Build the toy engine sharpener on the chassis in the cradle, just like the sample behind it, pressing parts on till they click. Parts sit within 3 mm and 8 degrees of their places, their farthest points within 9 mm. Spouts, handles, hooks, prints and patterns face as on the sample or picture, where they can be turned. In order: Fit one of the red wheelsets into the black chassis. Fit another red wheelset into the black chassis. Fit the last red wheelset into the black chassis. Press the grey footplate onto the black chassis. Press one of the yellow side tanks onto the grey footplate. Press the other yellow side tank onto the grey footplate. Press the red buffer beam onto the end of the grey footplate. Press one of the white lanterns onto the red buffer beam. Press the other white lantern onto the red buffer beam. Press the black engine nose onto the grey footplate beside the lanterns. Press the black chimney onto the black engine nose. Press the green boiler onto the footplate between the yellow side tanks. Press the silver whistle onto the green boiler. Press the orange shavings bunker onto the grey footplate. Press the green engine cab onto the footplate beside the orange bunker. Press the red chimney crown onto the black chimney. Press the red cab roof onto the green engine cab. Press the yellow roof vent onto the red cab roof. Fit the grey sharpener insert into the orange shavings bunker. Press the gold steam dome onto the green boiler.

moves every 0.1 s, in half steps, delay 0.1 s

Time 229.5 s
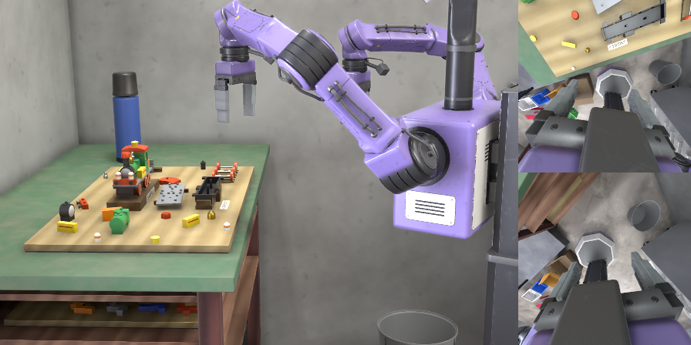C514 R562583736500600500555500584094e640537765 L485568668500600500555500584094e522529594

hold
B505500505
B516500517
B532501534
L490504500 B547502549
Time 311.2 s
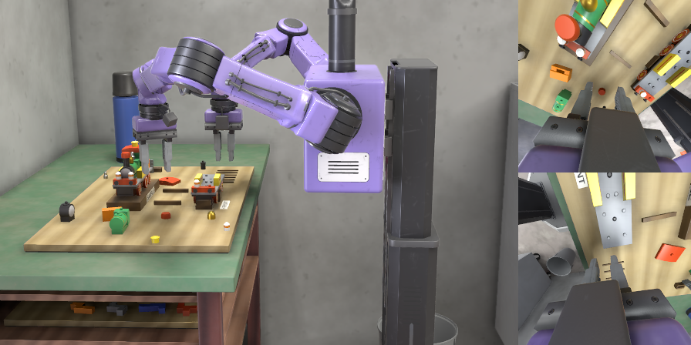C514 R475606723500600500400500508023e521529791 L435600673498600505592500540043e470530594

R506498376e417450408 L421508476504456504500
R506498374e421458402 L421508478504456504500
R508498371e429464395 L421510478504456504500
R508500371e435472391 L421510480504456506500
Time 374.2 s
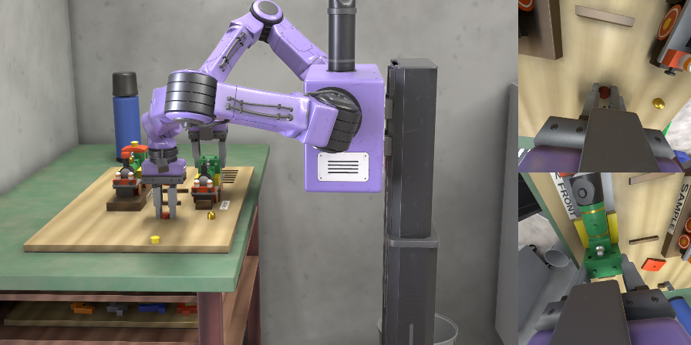C514 R466606711502598519400500508056e502516767 L443624660500600500600500492022e468544584

hold
hold
R498498500
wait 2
R500502500e496506504
R500506500e496508504
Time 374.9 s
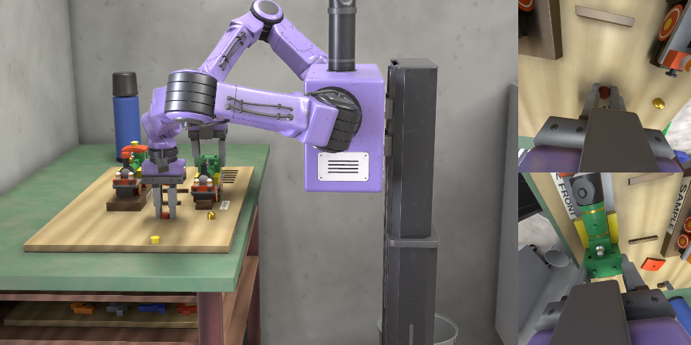C514 R466606710502598519400500508056e502516767 L443624660500600500600500492022e468544584

hold
R500502500500500500510
R500500500500500500504
R500498500 L500502500
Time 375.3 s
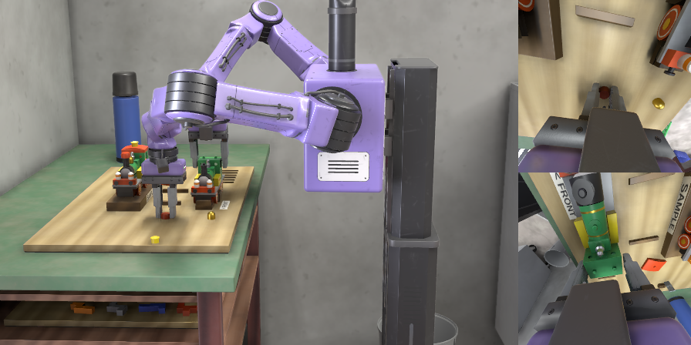C514 R466606711502598519400500508066e502517767 L443624660500600500600500492022e468544584

R500482500 L500488500
R500464500 L500470500
R500446500 L500448500
R500442500 L502432502
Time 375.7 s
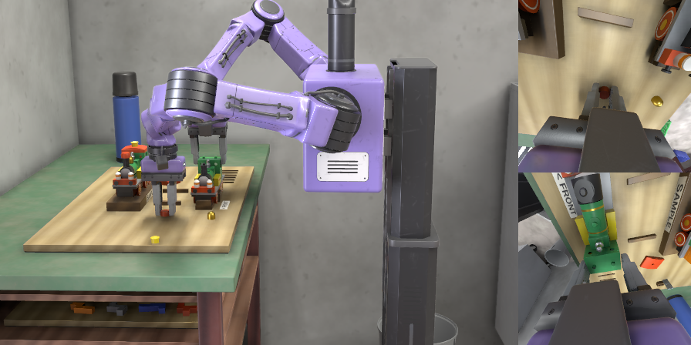C514 R466603711502598519400500508060e503516767 L443621660500600500600500492022e468543584

R492448508498504500500e520488509 L508422508e512466499
R481462519496508500500e515500517 L517418519e510462508
R458480538494514500500e511514529 L536420540e509458524
R439494557490518502510e508524534 L551422562e508450542
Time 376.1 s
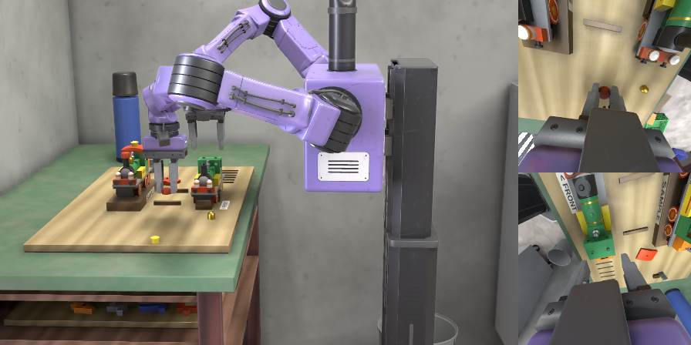C514 R464594712502599517401500511060e507513769 L445608662499600500600501492022e470536584

R427508570488524503500e502534538 L564430575e507450556
R424520574488526505500e498538538 L568440579e505454562
R422536574488526505500e492544534 L570460579
R420548574488526505500e487548531 L566476573
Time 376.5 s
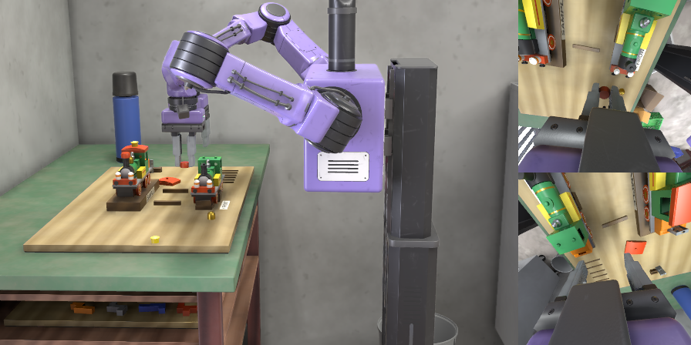C514 R452595724503599510403500525070e508518775 L455596675499600500600501492022e472528592

R420558574488524505500 L551492558
R423562570488524507500 L534504540
R441566555492518506500 L517512521
R458564536494514504500 L506514508
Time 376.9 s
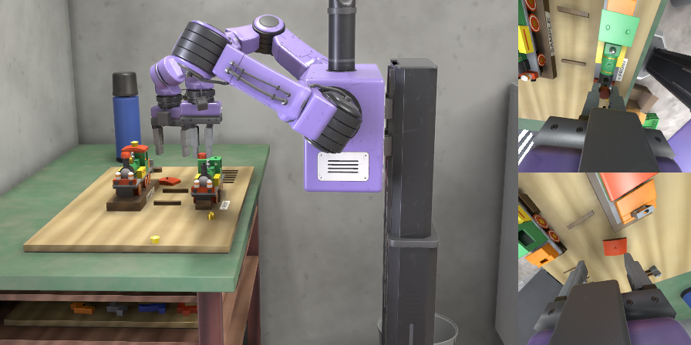C514 R438605737501600502408500539070e505527780 L464594685499600500600501492022e472524602

R479558517 L502512500
R490548506 L502508498
R498534500500500502500 L500506498
R500520500
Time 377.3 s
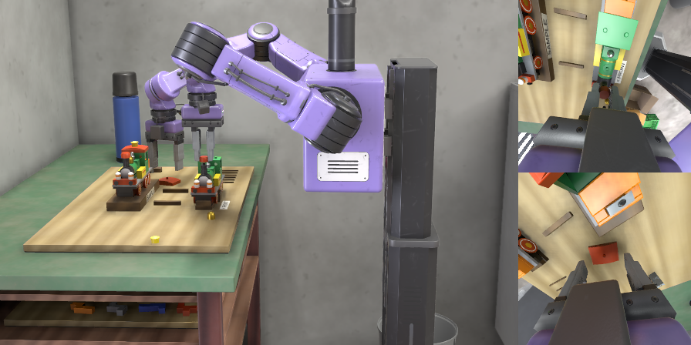C514 R434615740500600500410500543070e502532781 L464596685500600500600500492022e472524603

hold
hold
hold
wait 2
R502508498e498510504
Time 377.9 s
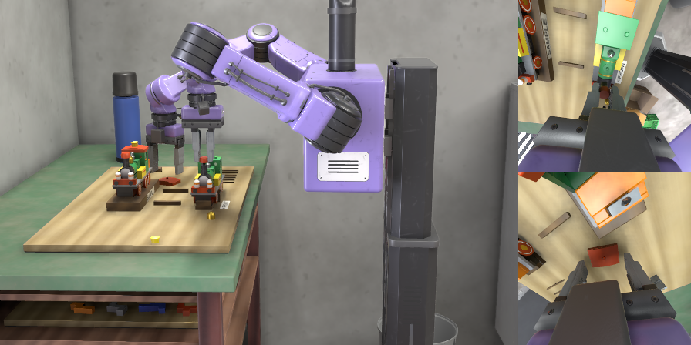C514 R434617740500600500410499543070e502533781 L464597685500600500600500492022e471524603

R502516498
R502526498 L500504500
R500530500 L500510500
R500530500 L500516498
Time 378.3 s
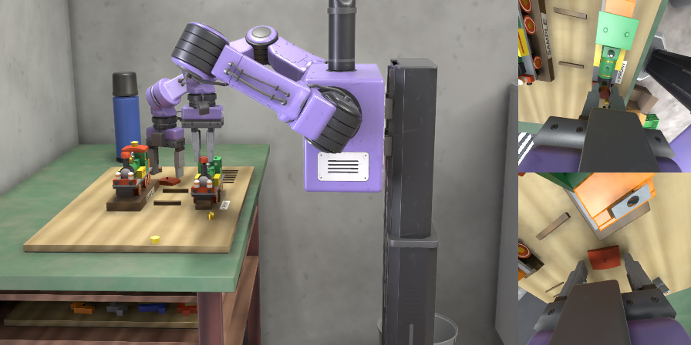C514 R434620740500600500410499543070e501535781 L464597685500600500600500492022e471524603

R500524500 L500516498
R500516500 L500520500
R500510500 L500518500
hold
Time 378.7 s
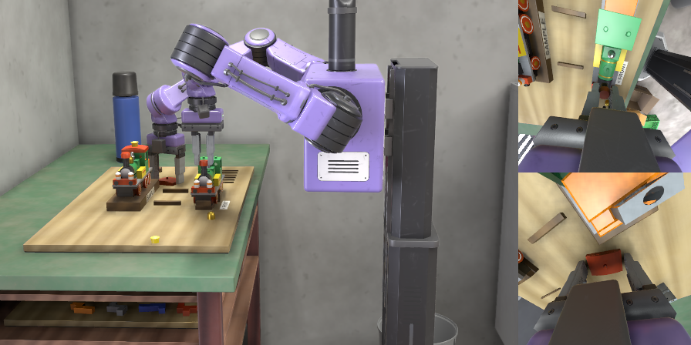C514 R434624740500600500410499543070e500536781 L464598685499600500600501492022e471525603

R498502500500500500460 L500516500
R498502500500500500460 L500508500
R498502500500500500460 L500498500
R498502502500500500490 L500494500
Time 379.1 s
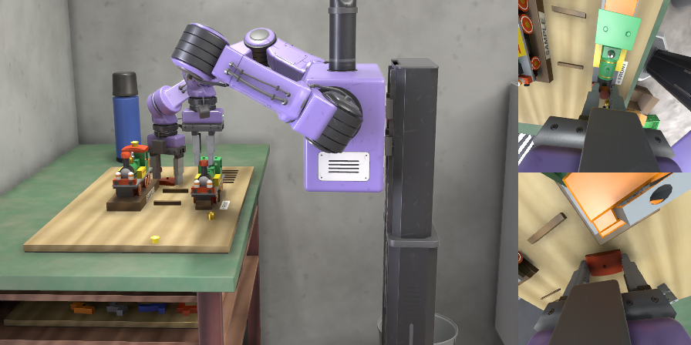C514 R434624740499600500410499543060e500536781 L464598685499600500600501492022e471525603

R498500502500500500490 L500490500
R500494500500500500490
R500486500
R500474500
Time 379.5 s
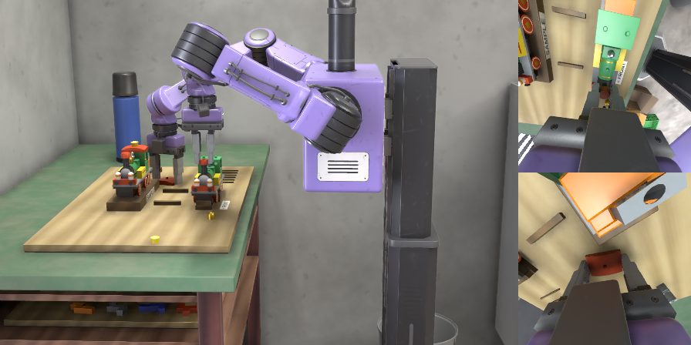C514 R434624740499600500410499543060e500536781 L464598685500600500600500492022e471524603

R500466500
R502472498
hold
hold
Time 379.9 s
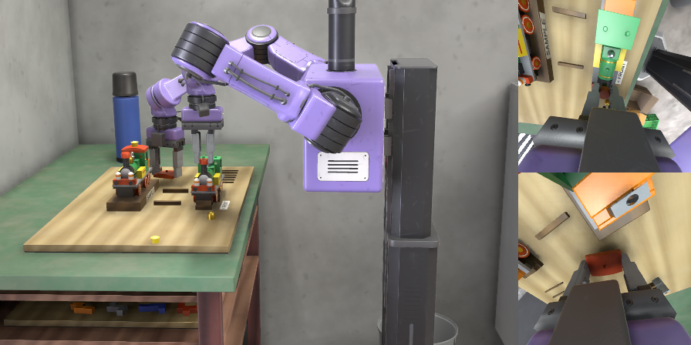C514 R434619740499600500410499543060e501534781 L464598685500600500600500492022e471524603

R500500500
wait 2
L500502498
R502496498 L500504498e496508498
R508476492500498500500 L500506498
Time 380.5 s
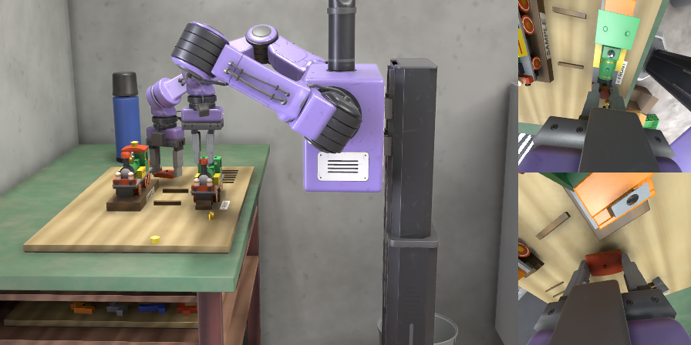C514 R434619740499600500410499543060e501534781 L464598685500600500600500492022e471524603

R517450483500494500500e516482503 L500502500500500500510
R532424466500488500500e526470505 L500500500500500500505
R550410452500484500500e532462502 L502496500
R561406441500480500500e532456498 L502482500
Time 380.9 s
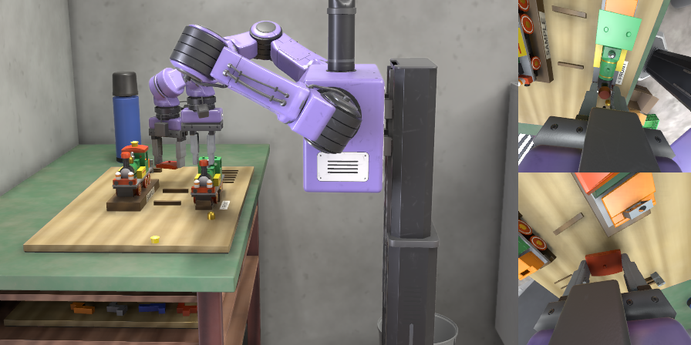C514 R438610736499600500408499539060e504531781 L464598685500600500600500492027e471525603

R565408435500480498500e532454494 L502468498
R565424435500478498500e524460491 L495464486
R567446433500478498500e517468489 L491472470
R567468433502478498500e511476487 L481486439
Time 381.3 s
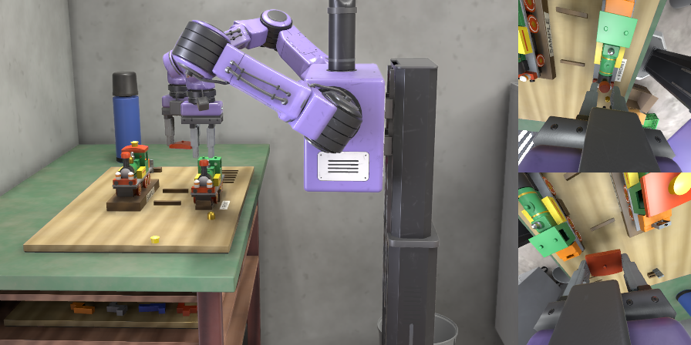C514 R449595725499600500404499527060e510523781 L464593684500600500600500492027e472523602

R565484433500478498500e505480486 L472498411500500500503
R563498435500478498500e499484486 L465510390
R561508437500480500500e495486486 L462520384
R550516450500484500500 L462530382
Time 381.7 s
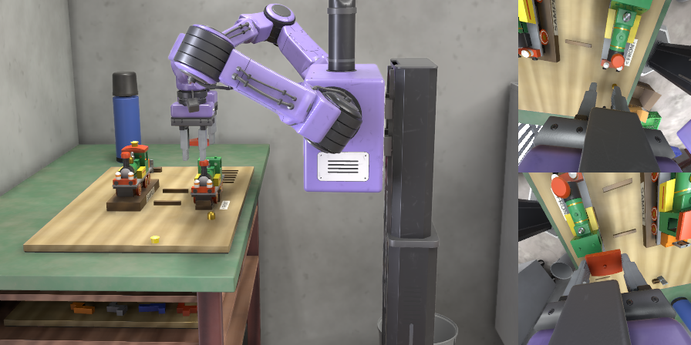C514 R460592714499600500401499514060e511519779 L459593669500600500600501492030e474525589

R534520466500488500500 L462538384e527546401
R517522483 L462542384e533550404
R506520494 L462548384e538554410
R500516498 L462550382e542552418
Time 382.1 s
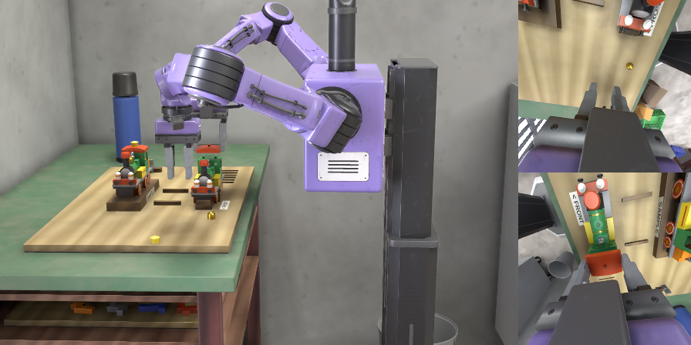C514 R466596708499600501400499507060e509518777 L452599648500600501600500492030e479532571

R500510500 L462550382e546554422
L464550384498498500500e549552430
L465550390e547552440
L472548413
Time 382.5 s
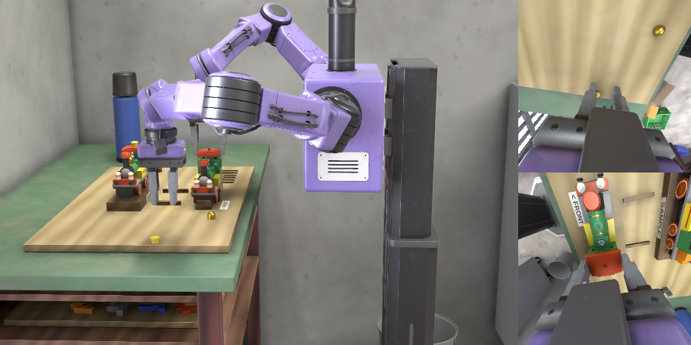C514 R466597708499600500400499507060e509519777 L446608627500600501600500493030e487542557

L481542439
L490536468
L495530488
R500500502 L498520498
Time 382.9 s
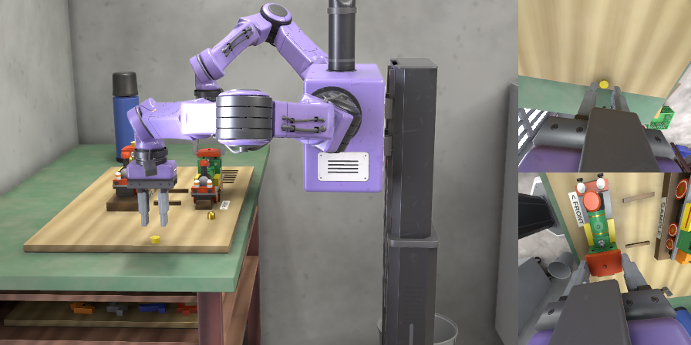C514 R466597708499600501400499507060e509519777 L443616617500600500600500493030e493548551

L500512502
L500504500500500500500
hold
hold
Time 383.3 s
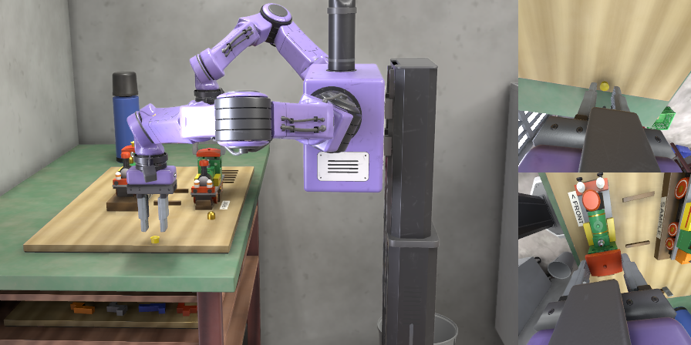C514 R466597708499600501400499507060e509519777 L443618617500600500600500493030e492549551

R500502500 L500510498
R502504500500502500500 L500520498500502500500
R502510500 L500530498
R502512500 L500530498
R500516500 L502524500
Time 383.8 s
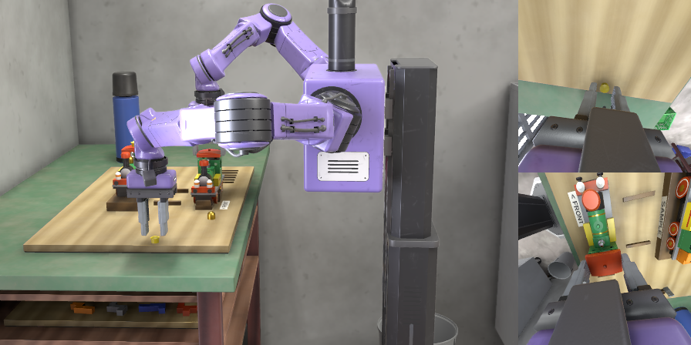C514 R466598708499600500400499508060e508519777 L443621617500600500600500492030e492550551

R500520500 L500514500
R500522500 L500506500
R500526500
hold
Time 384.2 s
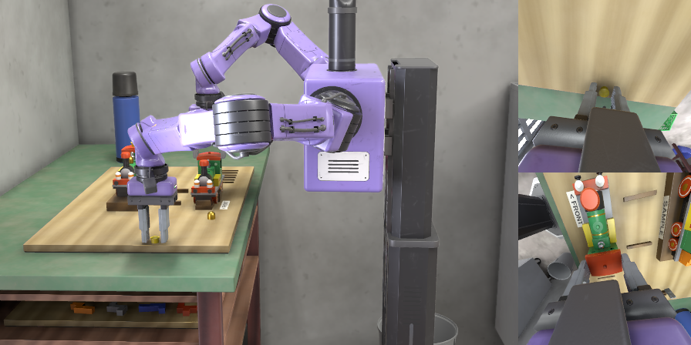C514 R466600708499600500400499508060e508520777 L443624617500600500600500492030e491550551

R500526500500500498500
L496502500500500500471
hold
hold
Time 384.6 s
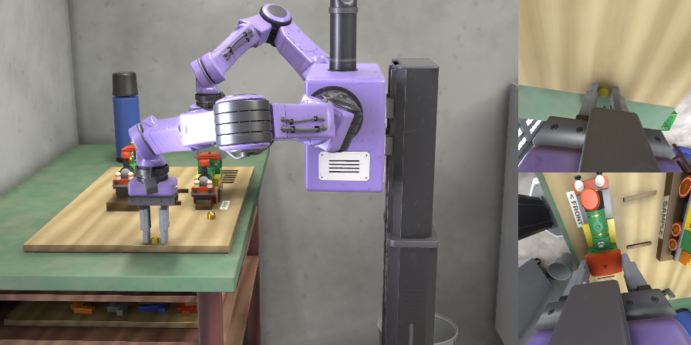C514 R466600708498600500400498508060e508520776 L443624616500600500600500492017e491550551

hold
R500520500
R500506500
R500498500 L498496502
R500494500 L498490502
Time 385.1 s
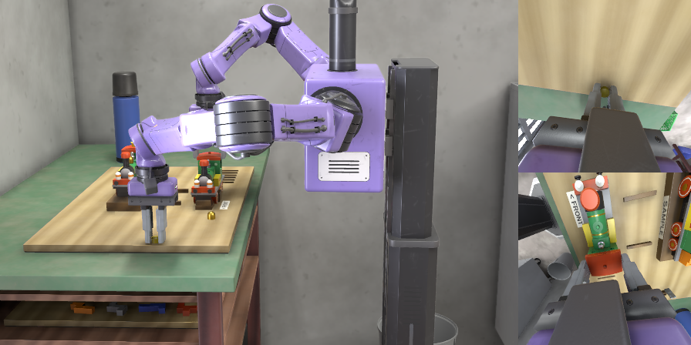C514 R466600708499600500400499508060e508520776 L443624616500600500600500492017e492551551

R500492500 L500478500
L500468500
L500470500
L502482500
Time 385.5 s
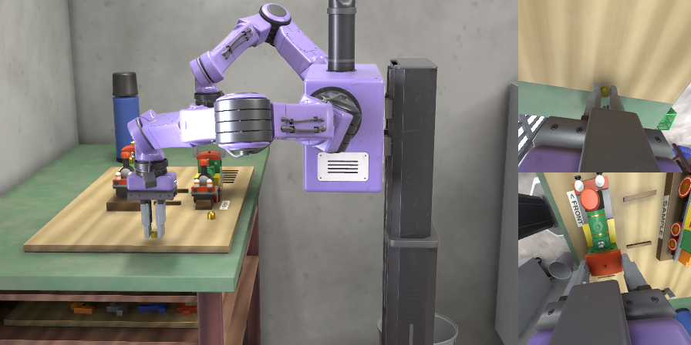C514 R466599708499600501400499508060e508519776 L443620617500600500600500492017e492549551

hold
hold
L500500500
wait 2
R500502500
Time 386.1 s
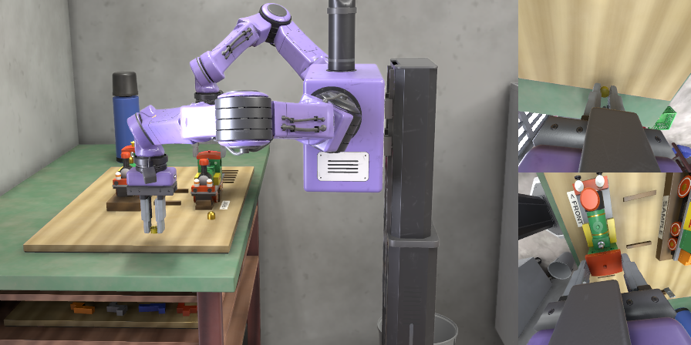C514 R466599708499600501400499508060e508519776 L443618617500600500600500492017e492549551

R500504500 L502498502
R500504500 L505490512
R500502500500500500510 L507478528
R500500500500500500504 L515466555e473478527
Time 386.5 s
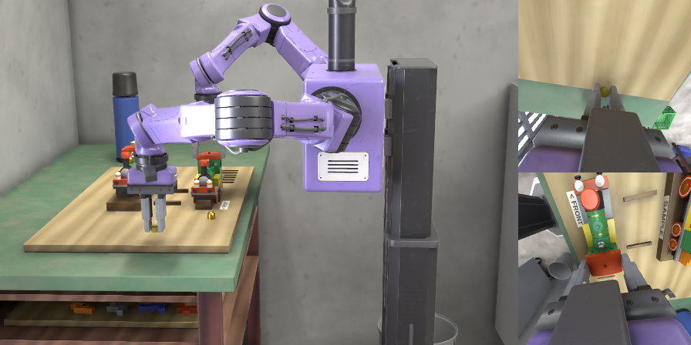C514 R466600708499600500400499508061e508519776 L443618618500600500600500492017e492548551

L522456581e460468544
R502490502 L527448601e453458556
R502478502 L529442609e451452566
R502468502 L529440611
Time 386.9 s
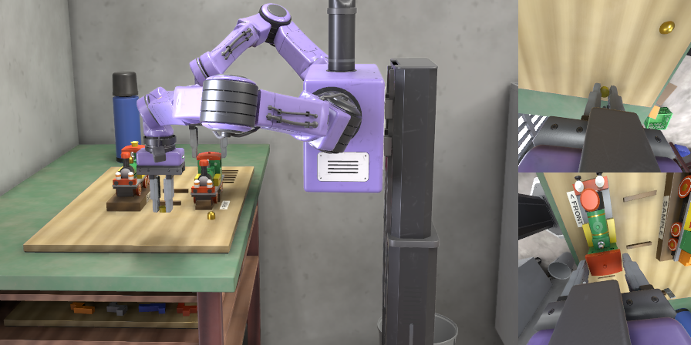C514 R466599708499600501400499508064e508519776 L446610632500600499600500492017e486543557

R500464502 L529438609
R492470510 L529440607
R481478523500498500500e509508516 L529442607e470450586
R462488548500494500500e507524528 L529448609e472458589
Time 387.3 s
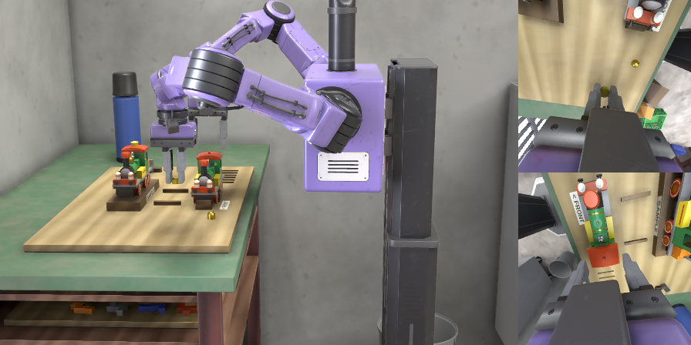C514 R465593709499600501400499508064e511517777 L452599651500600499600500492017e479533571

R445496573500490500464 L527454611e476464591
R434504589500490500500 L527464609e481468595
R431510596500488500500 L527472609e485472597
R429516596500488500500 L529484607e487480599
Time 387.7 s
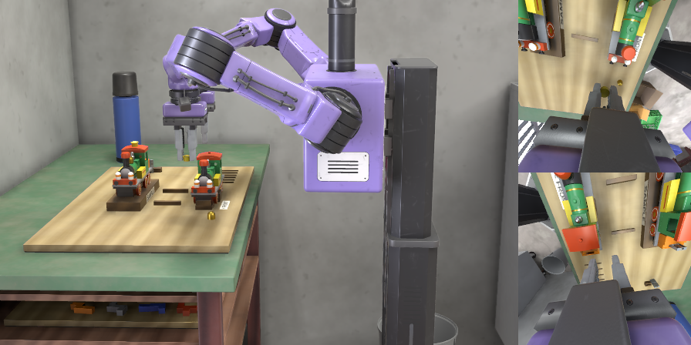C514 R456593721499600500400499502028e512523782 L456591670500600499600500492017e474526587

R428520594500488500500 L529492609e489488601
R428526594500490500500 L529502609e493496602
R429528596502490502500 L527506609e497500602
R429532596502488502500 L527510607e501506602
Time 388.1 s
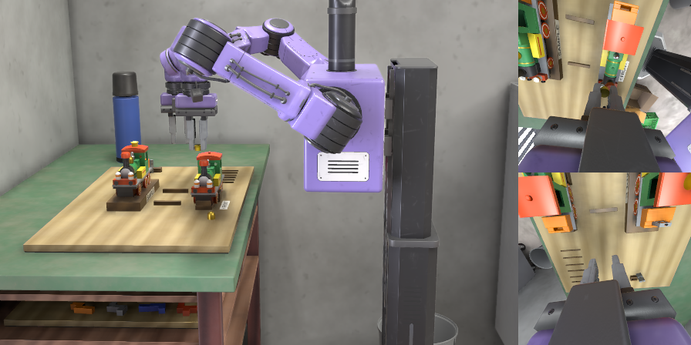C514 R443596738500600499400500495028e511529786 L461590689500600499600500492017e472523605

R429534596502488502500 L525512601e505510596
R428536594500488500500 L522514579502500500500
R428534594500488500500 L515516555
R428534592500488502500 L505514528
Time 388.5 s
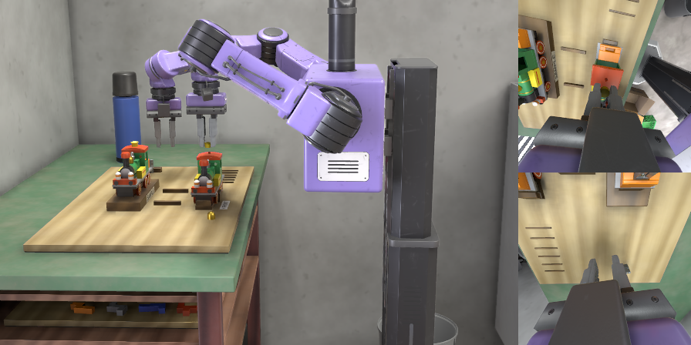C514 R431602755500600500401500488028e508535787 L466592706500600499600500492017e473524622

R432532585502490502500 L500512510
R445530569502492502500 L500508500
R462526546502494502500 L500506498
R479524523
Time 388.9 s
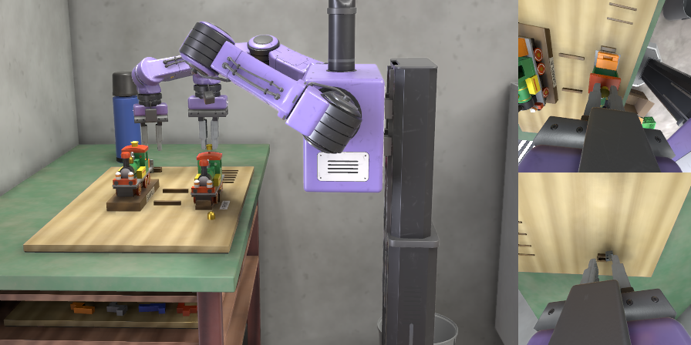C514 R420608769500600500402500482028e502541785 L466594708500600500600500492017e473525626

R490518508
R496512500
R500506498
R500504498
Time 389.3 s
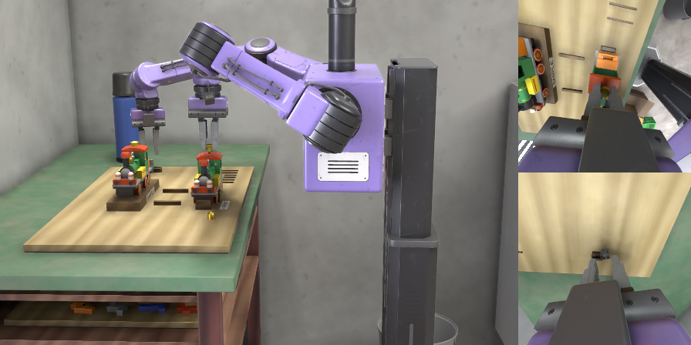C514 R418611771499600500402499481028e500543784 L466594708500600500600500492017e473525626

hold
hold
hold
R498506498500506500500 L500502498
R498514498500510500500 L498506496
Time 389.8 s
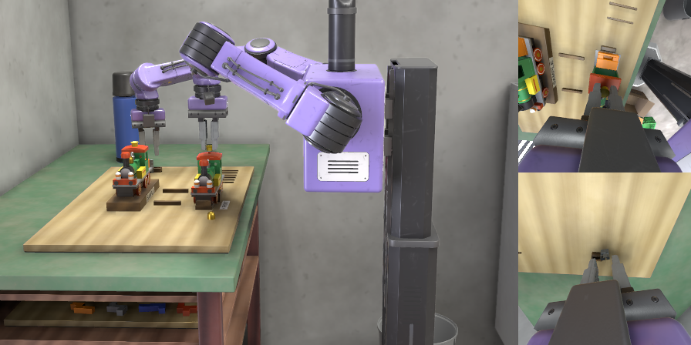C514 R418612771499600500402499481028e500543784 L466594708500600500600500492017e473525626

R498526498 L498510496
R500532500 L498512498
R500532500 L500514500
R500524500 L502518500
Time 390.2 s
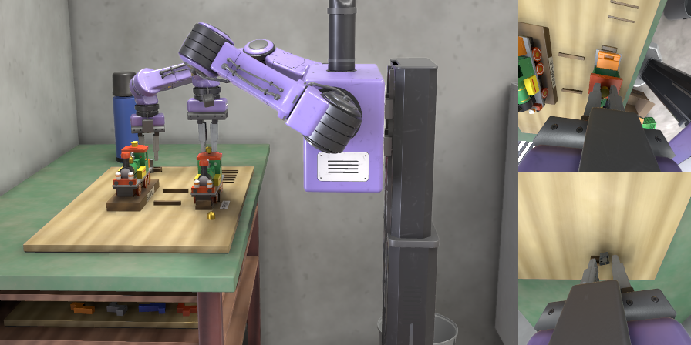C514 R418616771499600500401499486028e499544783 L466596708500600500600500492017e473526626

R500516500 L502518500
R500510500 L500520500
hold
R498504502498502500472 L500518500
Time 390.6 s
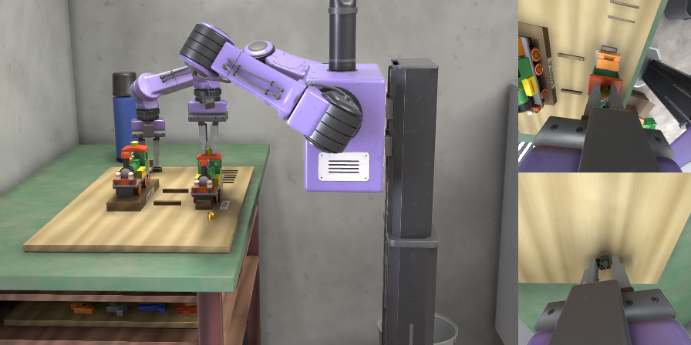C514 R418619771499600501401499486028e499545783 L466597708499600501600501492017e473526626

L500510500
L500502500
L500496500
R498500500 L500494500
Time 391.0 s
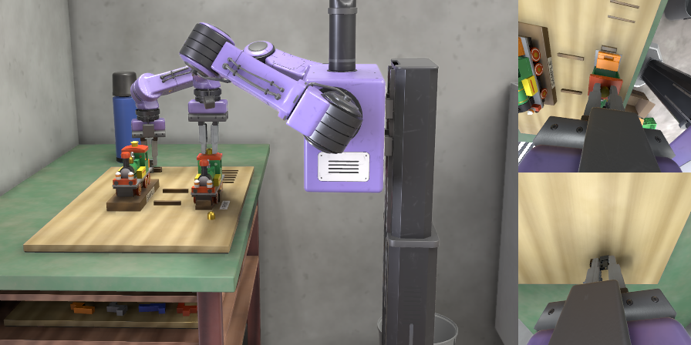C514 R418619771499600500401499487017e499545784 L466597708500600500600500492017e473526626

R500494500 L500492500
R500486500e500500502
R500474500e504496502 Le496504498
R502468500e504492502 L500496500
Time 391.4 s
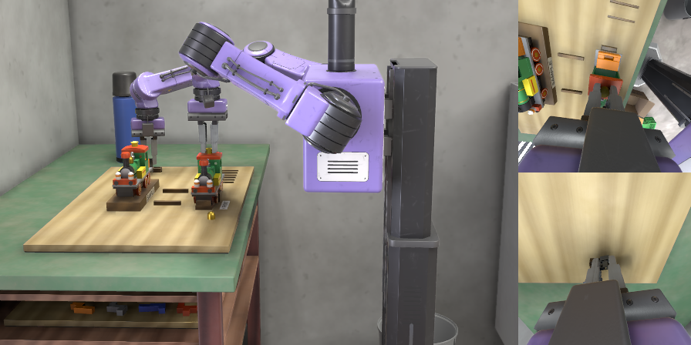C514 R418618771499600500401499487017e499545784 L466596708500600500600500492017e473525626

R502474500e500492500
R502486500
hold
hold
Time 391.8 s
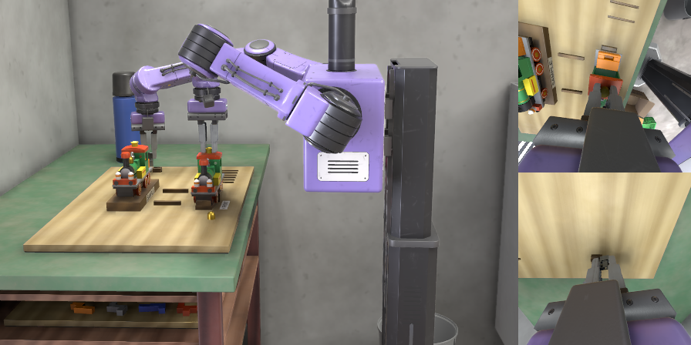C514 R418614771499600500401499487017e500544784 L466596708500600500600500492017e472526626

hold
L502502500
R502498498 L502506500
R509494490
R521488477502502500500 L500502500500500500510
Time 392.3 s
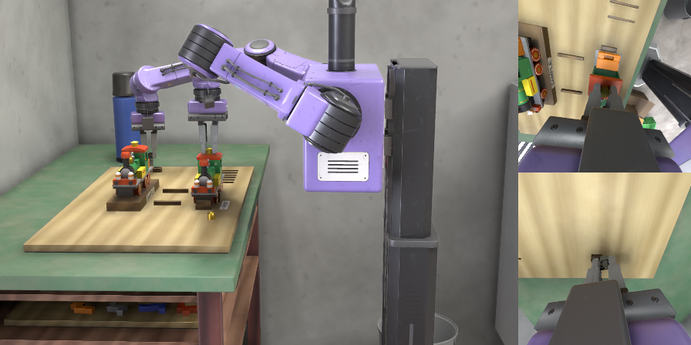C514 R418613771499600500401499487017e500544784 L466597708500600500600500492017e472526626

R544482454502504500500 L500502500500500500506
R565476433500508500500 L500498500
R578472416500510500500 L500482500
R584470412498510498500e543474520 L500462498
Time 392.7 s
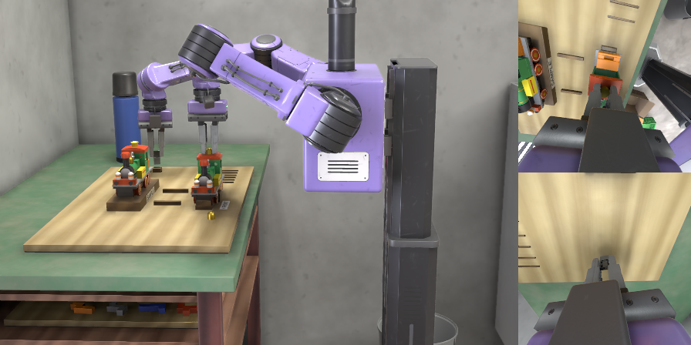C514 R426610763498600501401498490017e504540786 L466596708500600500600500492017e472526626

R586468410500510498500e537476514 L501448488
R586468410500510498500 L503452472
R586470410500510498500 L505462446
R586472410498510498500 L504472420500500500506e500478422
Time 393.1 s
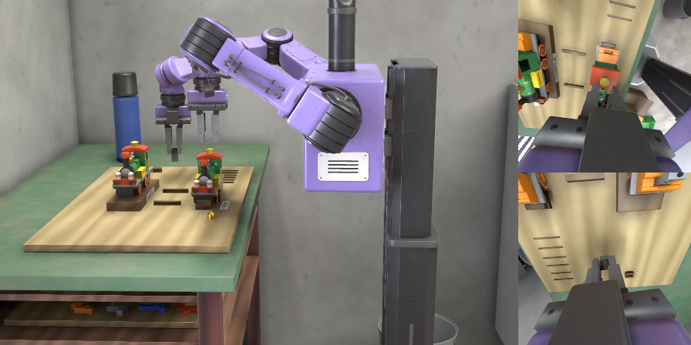C514 R441605747498600501400498496017e512536789 L466589705500600500600500492023e474523623

R586474408498510498500 L507482402e499484404
R584478408500512498500 L507494396e501492400
R584486410500512498500 L507506394e505500400
R580492416500510498500 L507518394e509506399
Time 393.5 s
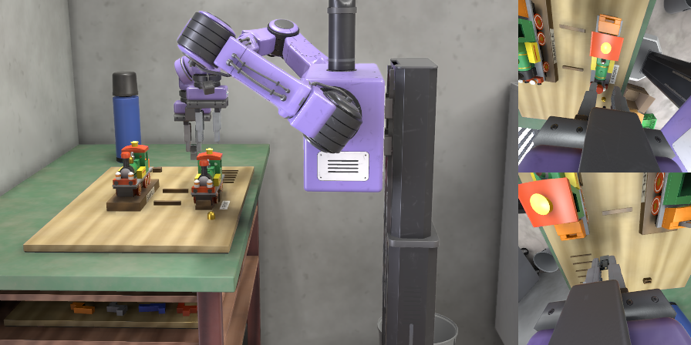C514 R455601732499600501400499502017e515530789 L467586689500600501600500492029e474520608

R565498433498508500500 L507532394e509516401
R544502452 L509546395e509524403
R523504475 L507564396498498498500e509536405
R509506490 L507580402e508546412
